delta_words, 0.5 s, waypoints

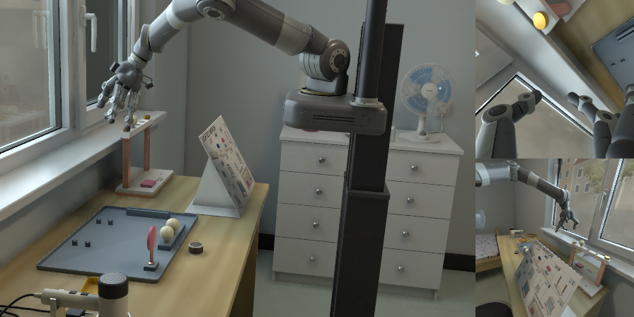R -419 322 1847, -55 84 -1, 49 32 -81, 47, tips 0 -36 176, 30 124 157, 0 34 178, -30 122 159. Base. Camera 653, 1 25 97, 100 -5 0

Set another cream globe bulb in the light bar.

R right 49 down 6 near 170 tipaway 12 ccw 13 tipleft 19 open 1t500500500i500500500m500500500r500503497 B500500500
